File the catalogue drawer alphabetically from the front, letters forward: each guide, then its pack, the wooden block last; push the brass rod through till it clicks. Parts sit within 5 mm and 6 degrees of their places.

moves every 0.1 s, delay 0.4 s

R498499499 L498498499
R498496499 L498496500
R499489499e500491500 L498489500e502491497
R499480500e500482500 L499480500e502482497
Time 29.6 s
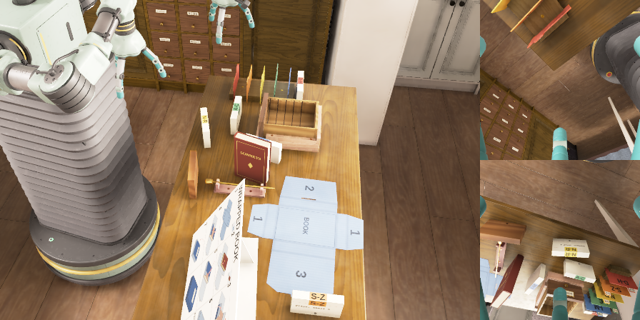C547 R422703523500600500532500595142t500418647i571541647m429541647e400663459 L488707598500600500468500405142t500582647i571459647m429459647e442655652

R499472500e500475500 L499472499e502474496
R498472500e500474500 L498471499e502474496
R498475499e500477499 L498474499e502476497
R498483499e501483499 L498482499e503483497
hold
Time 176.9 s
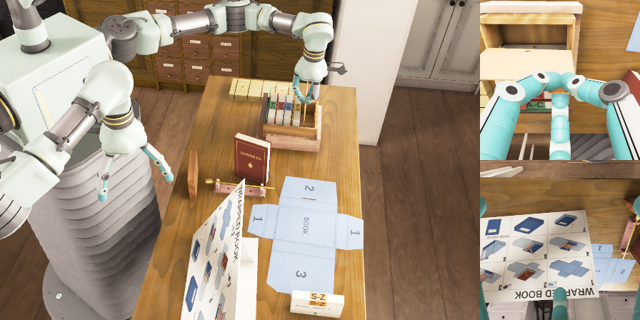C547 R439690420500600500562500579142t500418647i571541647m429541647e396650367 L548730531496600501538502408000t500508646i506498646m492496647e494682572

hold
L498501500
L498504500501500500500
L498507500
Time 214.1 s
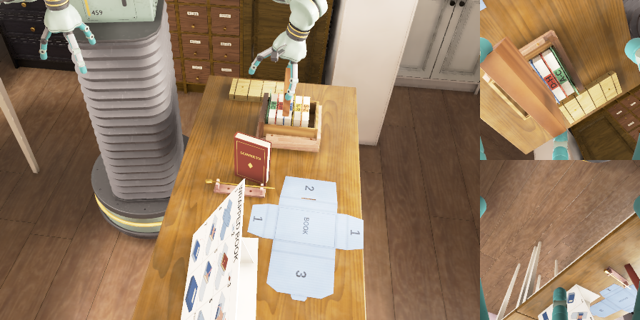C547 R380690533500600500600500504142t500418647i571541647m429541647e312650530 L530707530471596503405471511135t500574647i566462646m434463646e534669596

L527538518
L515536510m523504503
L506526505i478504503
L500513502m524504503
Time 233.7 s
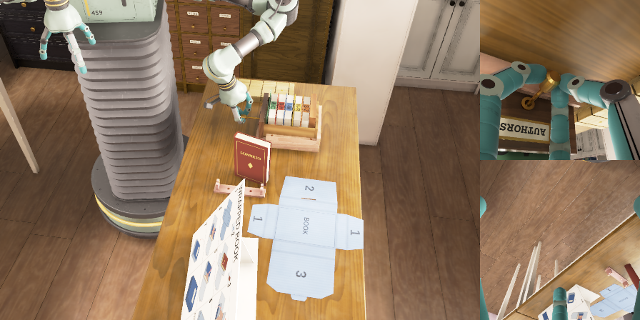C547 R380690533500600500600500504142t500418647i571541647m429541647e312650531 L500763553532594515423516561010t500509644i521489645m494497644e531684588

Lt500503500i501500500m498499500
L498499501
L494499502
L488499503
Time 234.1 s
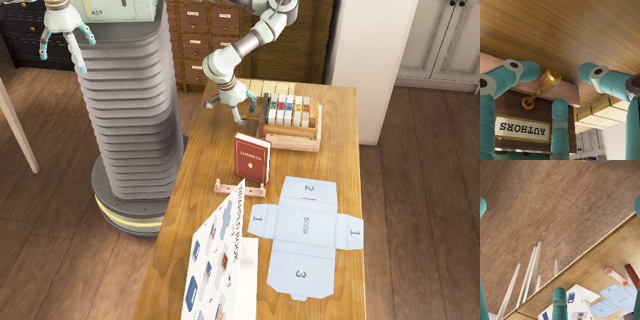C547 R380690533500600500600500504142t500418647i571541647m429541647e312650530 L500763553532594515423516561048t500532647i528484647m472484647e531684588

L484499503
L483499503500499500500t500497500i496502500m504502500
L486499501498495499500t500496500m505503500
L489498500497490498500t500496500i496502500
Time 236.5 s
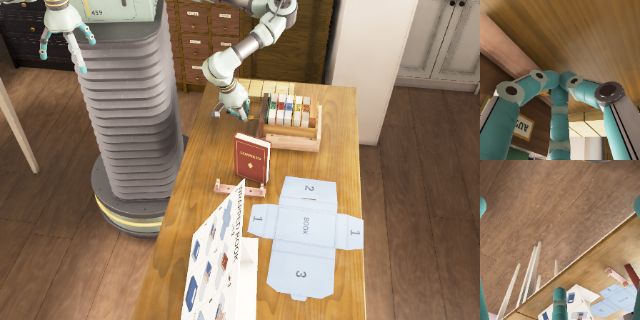C547 R380690533500600500600500504142t500418647i571541647m429541647e312650530 L502764550532594515406529519000t500507648i508496647m494496648e531686588

L508498499m507504496
L509499499t500494497m507502496
Li494500497m506501497
Lt500493496m506499497
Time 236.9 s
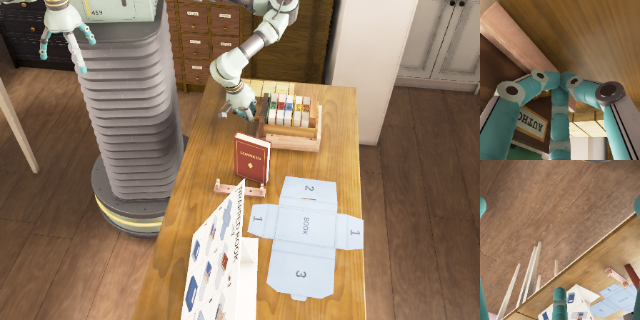C547 R380690533500600500600500504142t500418647i571541647m429541647e312650531 L506764549532594515406529520000t500508648i507498647m494498648e532685590

hold
Lt500493496i495498498
Lm506498498
L506499500m506497498
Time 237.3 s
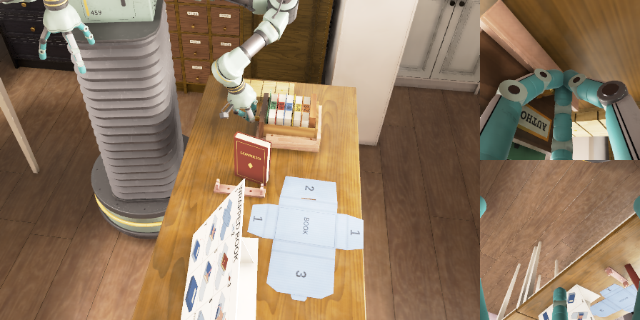C547 R379690533500600500600500504142t500418647i571541647m429541647e312650531 L507764549532594515406529520000t500510648i507500646m494501647e532685591

L508499500t500493497
L510499500m505497498
L512499499t500494497m505496498
L514499499
Li495495499
Lm505493499
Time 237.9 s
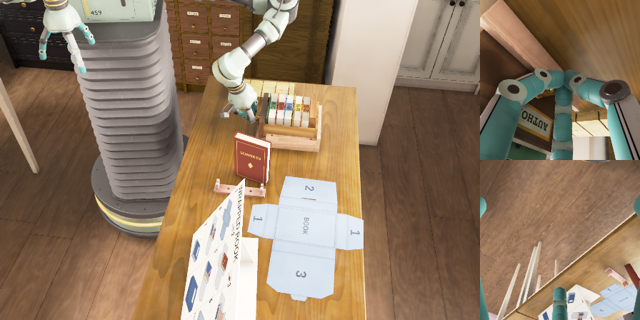C547 R379690533500600500600500504142t500418647i571541647m429541647e312650530 L508763549532594515406528520001t500511648i507502646m494502646e532685591

Lt500492496
Lm504491499
Lt500492496
L509499500i496492500
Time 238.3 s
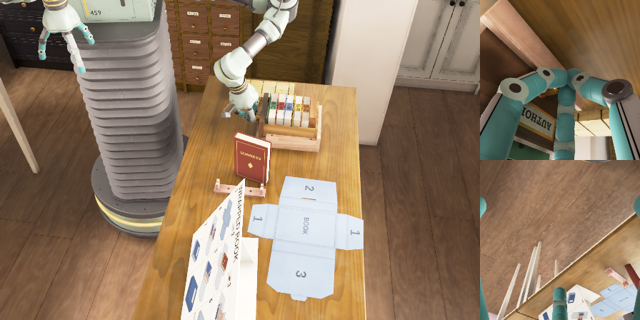C547 R379690533500600500600500504142t500418647i571541647m429541647e312650530 L509763548531594515406528520005t500514648i507505644m493505644e532685592

L504499501
L496499502t500493497
L485498503i496492500
L475493504m502494500
L471477505t500505500i504493501m495491502
L472460505t500522501i518487501m481485502
L481446504t500526500i526483501m472481501
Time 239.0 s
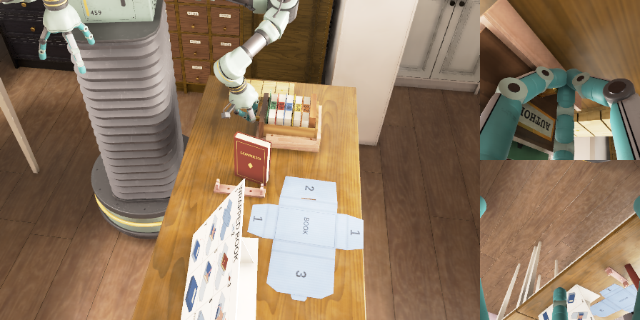C547 R379690533500600500600500504142t500418647i571541647m429541647e313650530 L508764549532594515406529520001t500512647i507501645m493501645e532685591

L490442503t500524499i523487500m476486500
L497448503t500513500i513493500m486493500
L500459502t500505500m495499500
L500475502m499501500
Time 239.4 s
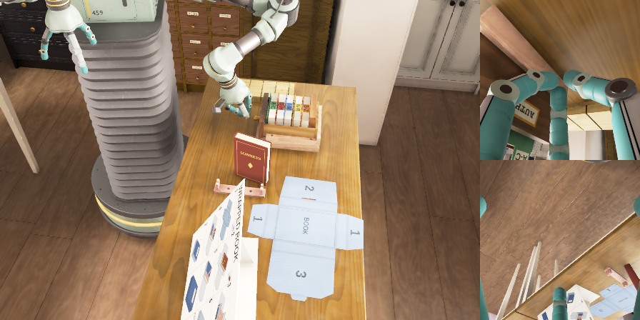C547 R380690532500600500600500504142t500418647i571541647m429541647e312650530 L499755550532594514406529519026t500523647i516490647m483487647e531682587

Lt500499500m501502500
Li500501500
Lt500499500
hold
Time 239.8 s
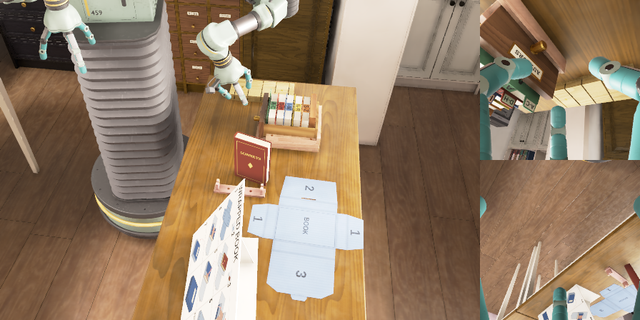C547 R380690533500600500600500504142t500418647i571541647m429541647e312650530 L498738550532594514406529519064t500540647i533480647m465478647e532675588

hold
L499498501t500499500m501501500
hold
hold
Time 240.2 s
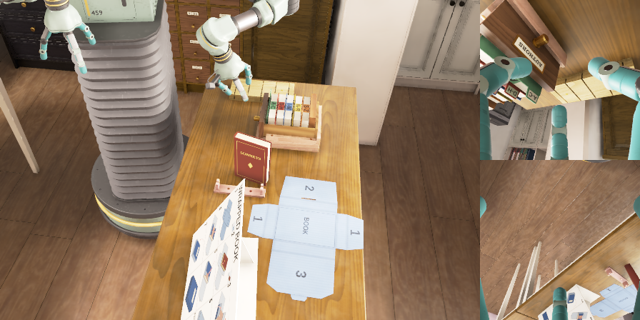C547 R380690533500600500600500504142t500418647i571541647m429541647e312650530 L498736551532594515406529519062t500539647i533480647m466479647e531675588

hold
hold
hold
hold
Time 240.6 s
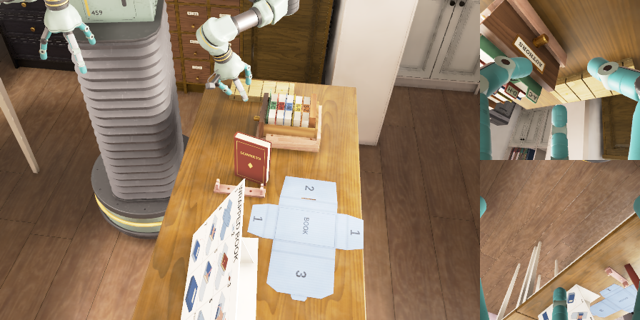C547 R380690533500600500600500504142t500418647i571541647m429541647e312650530 L498736551532594515406529519061t500538647i533480647m467480647e531675588

hold
hold
hold
hold
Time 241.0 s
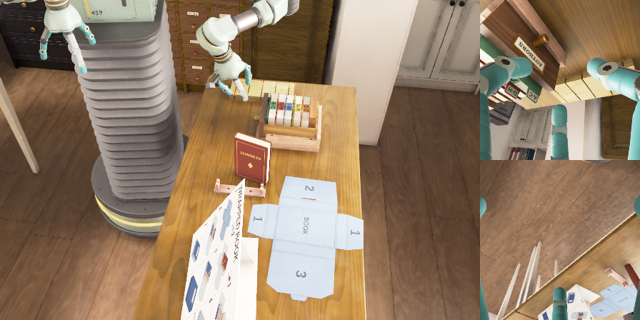C547 R380690533500600500600500504142t500418647i571541647m429541647e312650530 L498736551532594515406529519061t500538647i533480647m467480647e531675588

done
